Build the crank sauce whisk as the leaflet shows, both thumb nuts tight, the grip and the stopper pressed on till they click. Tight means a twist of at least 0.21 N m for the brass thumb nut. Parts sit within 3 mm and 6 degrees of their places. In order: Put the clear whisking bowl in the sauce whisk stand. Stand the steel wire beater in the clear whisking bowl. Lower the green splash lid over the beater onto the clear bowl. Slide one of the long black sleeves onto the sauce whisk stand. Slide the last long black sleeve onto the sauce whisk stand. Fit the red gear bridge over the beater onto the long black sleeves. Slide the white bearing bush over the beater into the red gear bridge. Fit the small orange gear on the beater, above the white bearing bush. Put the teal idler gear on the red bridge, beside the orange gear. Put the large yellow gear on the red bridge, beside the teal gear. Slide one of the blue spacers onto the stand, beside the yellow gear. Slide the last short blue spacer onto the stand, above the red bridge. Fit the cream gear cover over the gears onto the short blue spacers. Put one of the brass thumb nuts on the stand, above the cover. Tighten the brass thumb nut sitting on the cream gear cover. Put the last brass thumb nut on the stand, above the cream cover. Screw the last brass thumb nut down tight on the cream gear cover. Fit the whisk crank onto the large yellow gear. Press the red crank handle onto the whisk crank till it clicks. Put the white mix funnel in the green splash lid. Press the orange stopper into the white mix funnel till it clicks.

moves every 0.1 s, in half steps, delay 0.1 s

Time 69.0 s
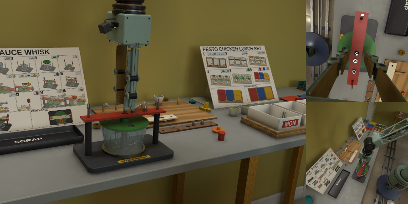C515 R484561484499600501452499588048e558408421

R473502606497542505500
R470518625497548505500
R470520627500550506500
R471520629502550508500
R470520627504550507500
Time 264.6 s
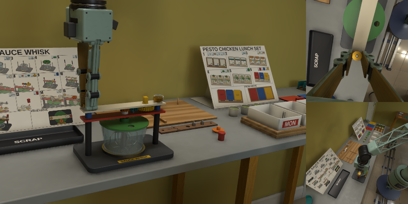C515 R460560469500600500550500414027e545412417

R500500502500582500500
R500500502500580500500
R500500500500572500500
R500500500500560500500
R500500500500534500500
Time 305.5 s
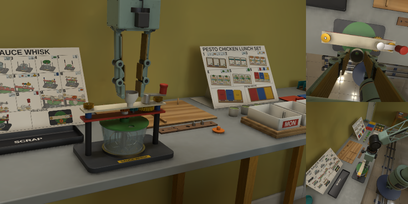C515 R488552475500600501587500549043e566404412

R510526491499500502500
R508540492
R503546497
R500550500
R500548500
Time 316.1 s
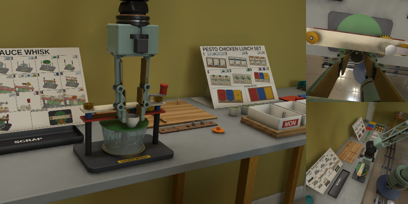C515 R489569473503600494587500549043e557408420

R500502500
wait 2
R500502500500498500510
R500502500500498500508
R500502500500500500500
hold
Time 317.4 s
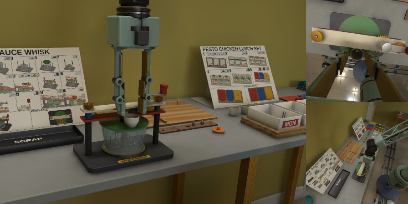C515 R489562473502600495587501549051e559407418

R519412518
R542420535
R569444561500500500500
R590468578
R601486590501500498500
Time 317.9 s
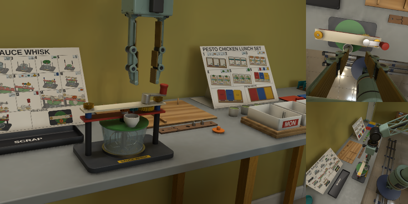C515 R500543482501600495587501549051e571403413

R603494590503500497500
R602502588
R603510590505500497500
R601530588
R597548583505502497500
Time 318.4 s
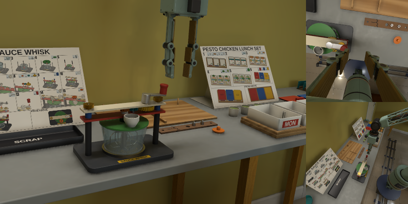C515 R525543505500600496587503549051e580402419

R590568578
R584578574505500497500
R582582572507500496500
R584584572
R584584570507500496500
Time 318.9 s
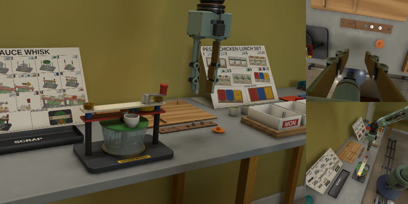C515 R548561525499600497587503549051e583407436

R582586570
R574586564
R563588554506500499500
R539578531
R518562514
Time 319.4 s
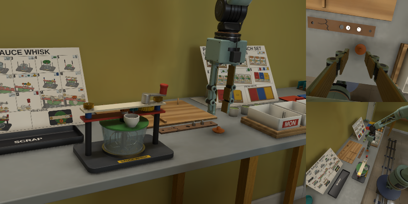C515 R566583541499600498587502549051e586416458

R503536503
hold
hold
hold
R500526500502500500479
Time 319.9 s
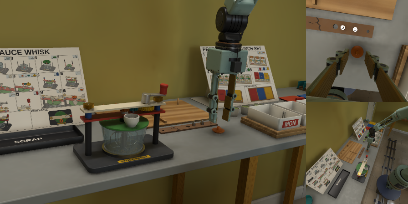C515 R567589542500600499587501549051e586419463

R500546500
R500548500
R502528500
hold
R500504500
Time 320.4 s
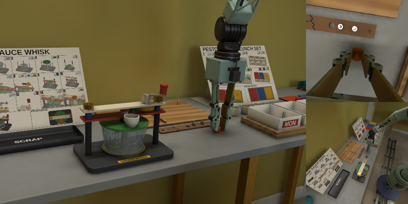C515 R567597542500600500587500549030e585423467

hold
hold
R500500500500500500470
hold
hold
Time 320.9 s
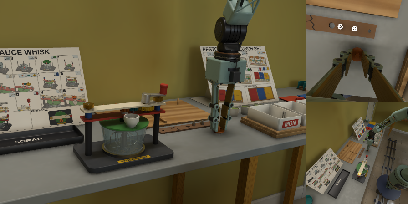C515 R567597542500600500587500549025e585423468

hold
hold
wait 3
R500478500
R500452500
R500428500
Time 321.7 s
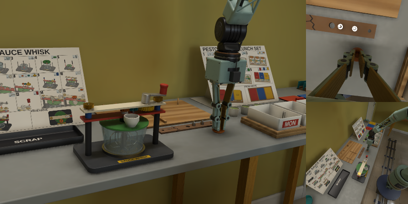C515 R567596542500600500587500549013e585422467

R498420499
R484412485498500499500
R464408470
R442416451
R427424438
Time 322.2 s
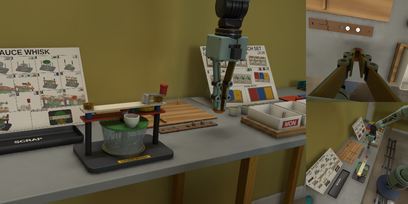C515 R563575539500600501587500549013e587413452

R419428432
R418430430
R418430430
R416432430
R416430430
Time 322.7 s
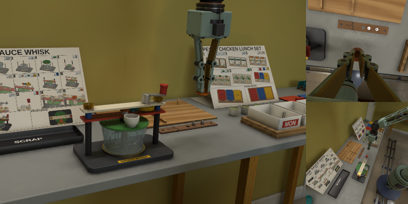C515 R542554520501600502587498549013e582404427

R419434432
R430444441
R440460449
R437480448
R427492440497500503500
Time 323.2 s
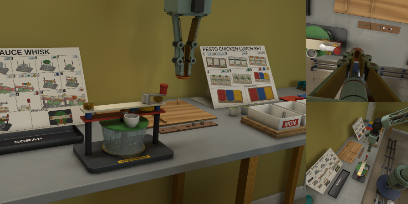C515 R525541506501600502587498549013e581402417

R414502429
R408504420
R403516417
R408530420
R416550428
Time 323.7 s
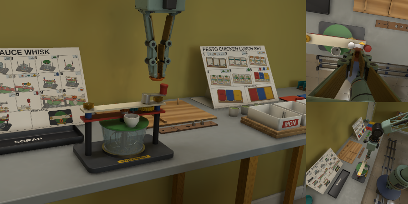C515 R504541488502600502587497549013e575401411

R430564441
R455564462
R478552479
R494530493
hold
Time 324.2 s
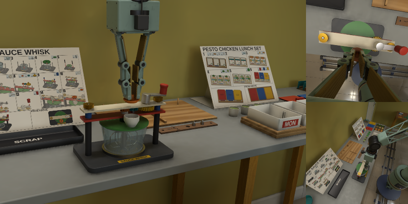C515 R489554475502600501587498549013e564404413

hold
hold
R504518493498500500500
R507534488
R506538490
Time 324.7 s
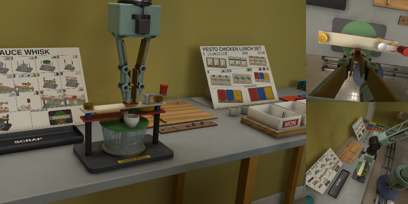C515 R489557474500600500587500549013e564404414

R503526495
hold
R500504500
hold
hold
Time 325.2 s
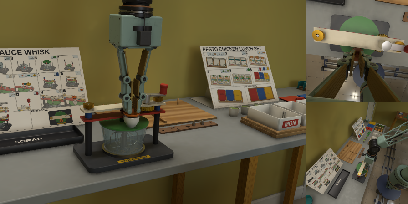C515 R490563473500600499587501549013e562405415

hold
R500500500502500500500
R502502500
R500506500
R500508500
R498508500500500498500
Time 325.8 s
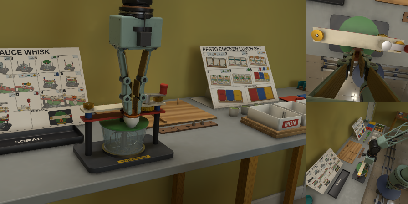C515 R490564473500600500587500549013e562405415

R500504500
hold
hold
R500508500
R500516500
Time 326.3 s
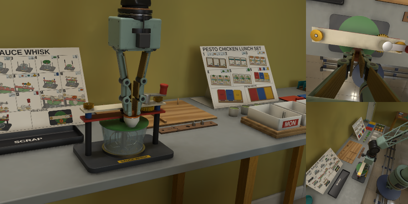C515 R490564473501600500587499549013e561406416

R498522500
R498528500
R500526500
R500522502
R500512502
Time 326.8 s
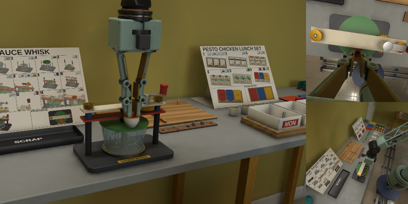C515 R490565473500600500587500549013e561406416

R500500500500500500500
R500492500
R500488500
hold
hold
